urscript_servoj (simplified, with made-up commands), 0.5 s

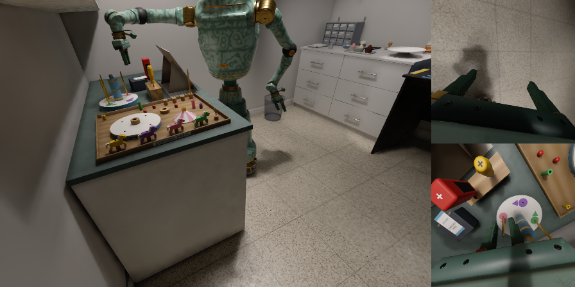R joints 112 70 -107 86 -118 106 -128, 480 -475 1025, 0 0 -100, 94 35 0, 24. L joints -30 34 -61 65 -24 -63 62, -124 393 538, 8 46 -89, 84 45 31, 110. Torso joints 337. Base. Camera 1450 408 1233, -78 -30 -55, -32 94 -6
right: servoj([1.9503, 1.2185, -1.8636, 1.5039, -2.0602, 1.8478, -2.2404])
right: rq_move(199)
left: servoj([-0.5291, 0.5923, -1.0592, 1.1339, -0.4236, -1.0933, 1.0836])
left: rq_move(0)
set_torso([0.337])
set_base([0.000, 0.000, 0.0000])

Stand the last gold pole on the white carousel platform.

right: servoj([1.9679, 1.1017, -1.8592, 1.8461, -2.0246, 1.8103, -2.0556])
